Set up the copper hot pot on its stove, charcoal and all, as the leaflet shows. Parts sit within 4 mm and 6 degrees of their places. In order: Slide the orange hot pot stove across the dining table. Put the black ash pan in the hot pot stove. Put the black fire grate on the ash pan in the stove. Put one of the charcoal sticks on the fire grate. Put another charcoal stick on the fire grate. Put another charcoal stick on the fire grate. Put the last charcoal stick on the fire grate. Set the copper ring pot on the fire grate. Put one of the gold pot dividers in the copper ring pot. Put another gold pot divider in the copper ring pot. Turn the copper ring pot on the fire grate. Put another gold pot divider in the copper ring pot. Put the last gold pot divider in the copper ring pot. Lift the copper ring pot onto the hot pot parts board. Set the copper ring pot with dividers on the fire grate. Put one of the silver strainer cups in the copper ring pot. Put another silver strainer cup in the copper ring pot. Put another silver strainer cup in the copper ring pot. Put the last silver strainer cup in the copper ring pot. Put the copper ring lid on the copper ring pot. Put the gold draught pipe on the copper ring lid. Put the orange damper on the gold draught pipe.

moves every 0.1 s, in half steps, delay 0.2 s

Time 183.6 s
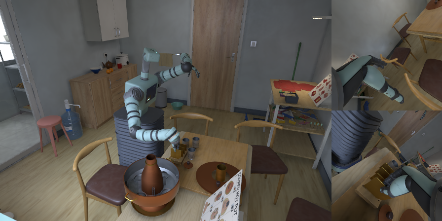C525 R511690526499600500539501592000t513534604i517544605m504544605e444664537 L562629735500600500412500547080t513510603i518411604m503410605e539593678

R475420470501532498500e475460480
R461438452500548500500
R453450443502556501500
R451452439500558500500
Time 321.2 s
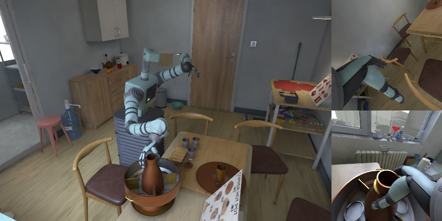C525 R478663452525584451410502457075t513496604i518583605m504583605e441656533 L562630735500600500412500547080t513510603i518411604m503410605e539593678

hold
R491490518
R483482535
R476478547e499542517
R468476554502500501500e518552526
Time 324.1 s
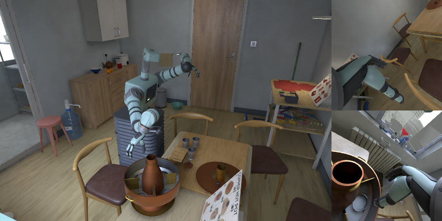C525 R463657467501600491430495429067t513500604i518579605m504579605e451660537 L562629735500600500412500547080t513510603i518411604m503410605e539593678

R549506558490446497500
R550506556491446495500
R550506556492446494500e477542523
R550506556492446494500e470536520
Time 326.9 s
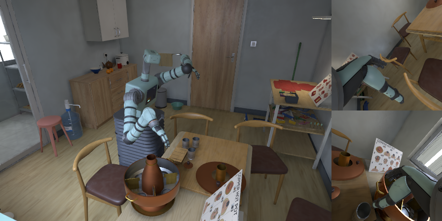C525 R495669501530595490534480408068t513499604i518579605m504579605e428688546 L563636734500600501412499547080t513510603i518411604m503410605e542600677

R495526504e446490466 L494528505498500499500e509526502
R494506505500500497500e447470467 L491510505e503512502
R495494504e465466480 L494498505
Re486480495
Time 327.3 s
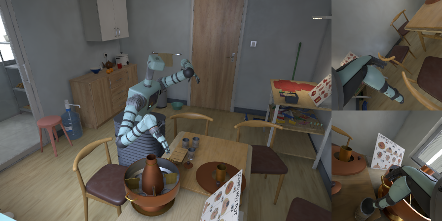C525 R495678501531595490534479408068t513499604i518579605m504579605e415687539 L563645734500600501412500547080t513510603i518411604m503410605e544605677

R498496503 L498498503
hold
hold
R502506501
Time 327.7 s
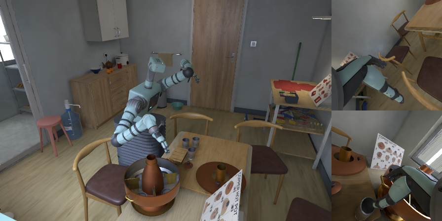C525 R494677501531594490534479408068t513499604i518579605m504579605e413684539 L562644735500600501412500547080t513510603i518411604m503410605e544605678

R502520501
R500534503
R499542504
R498546503
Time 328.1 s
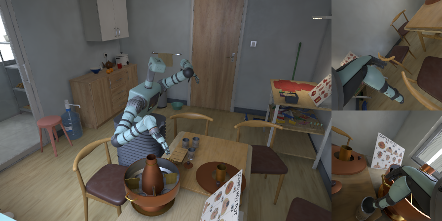C525 R495680501531594490534479408068t513499604i518579605m504579605e413687541 L562644735500600501412500547080t513510603i518411604m503410605e544605678

R499546502
R500548500
R500552497m499503500
R498548499
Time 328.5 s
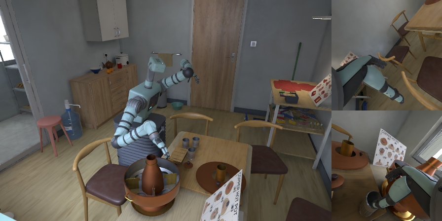C525 R495690502531594490534479408067t513499604i518579605m504578605e411693546 L562644735500600500412500547080t513510603i518411604m503410605e544605678

R498544503
R498538503
R499532502
R499518502m500499500
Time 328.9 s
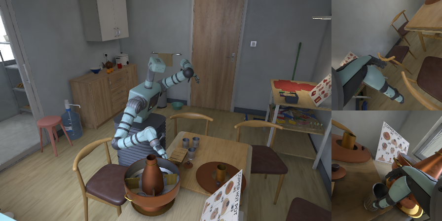C525 R495703501531594490534479408068t513499604i518579605m503580605e410698551 L562644735500600501412500547080t513510603i518411604m503410605e544605678

R499506502
hold
hold
Rt500501500i500498500m500499500
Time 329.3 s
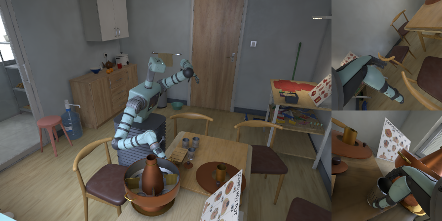C525 R495706501531594490534479408068t513499604i518579605m503579605e409700552 L562644735500600501412500547080t513510603i518411604m503410605e544605678

Rt500506500i500494500m500495500
Rm500495500
Rt500505500i500494500m500495500
Rt500505500i500494500m500495500
Rt500505500i500494500m500495500
Rt500505500i500495500m500495500
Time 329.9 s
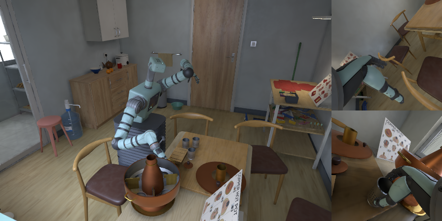C525 R495706501531594490534479408056t513505604i518572605m503574605e409699552 L562644735500600501412500547080t513510603i518411604m503410605e544605678

Rt499500500i500499500m500495500
Rm500495500
Rm500498500
Rt501507500i500496500m500501500
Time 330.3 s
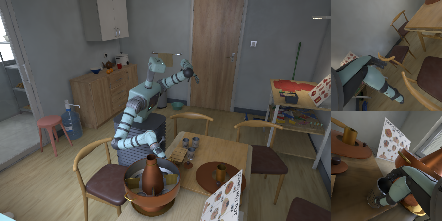C525 R495706501531594490534479408050t512507604i518569605m503568605e409699552 L562644735500600501412500547080t513510603i518411604m503410605e544605678

Rt501513500i500493500m500499500
Rt501516498i500491499m500497499
Rt501514499m500495499
Rt501514499i499490499m500494499
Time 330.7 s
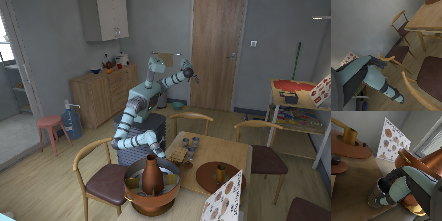C525 R495706501531594490534479408046t513509604i518568605m503568605e409699552 L562644735500600501412500547080t513510603i518411604m503410605e544605678

hold
hold
R499474502
R499450502
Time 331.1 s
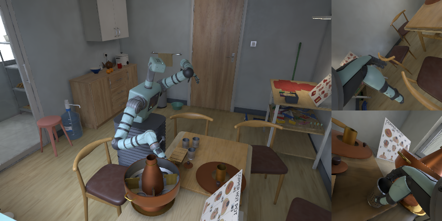C525 R495705501531595491534480408046t513509605i518567605m503567605e409699552 L562644735500600501412500547080t513510603i518411604m503410605e544605678

R499422502
R499402502
R499392502
R498388503e522436452
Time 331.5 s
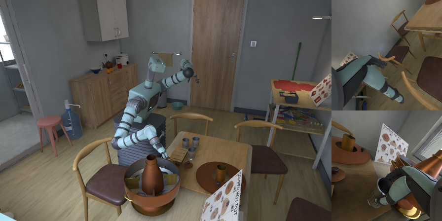C525 R495688501531594490534479408046t513508605i518567605m503567605e412693545 L562644735500600501412500547080t513510603i518411604m503410605e544605678

R499386502
R500390500
R501408486500504500500
R500428467500512500500
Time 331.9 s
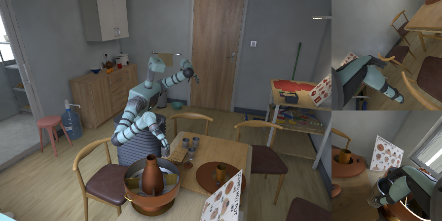C525 R495667501531594490534479408046t513508605i518567605m503567605e415676535 L562644735500600501412500547080t513510603i518411604m503410605e544605678

R501452437500522500500t500515498e527452478
R502468413498530499500
R503476401497532500500
R503476398497534500500
